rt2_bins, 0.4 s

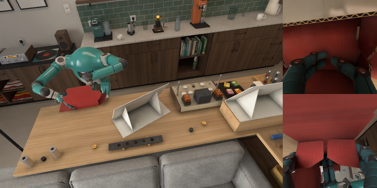R 550 1 903, -13 76 -64, -98 -17 -1, 123, tips 0 -79 142, 12 60 149, -12 61 148. L 545 144 888, 16 -14 -98, -4 99 -15, 7, tips 0 10 142, 12 -14 145, -12 -16 146. Base. Camera 1511 638 1854, -73 -5 -68, 0 100 -7

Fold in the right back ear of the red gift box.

0 128 127 128 128 128 128 31 128 118 124 128 139 127 128 137 126 128 126 140 128 128 128 220 128 131 128 128 126 128 128 125 128 128 128 128
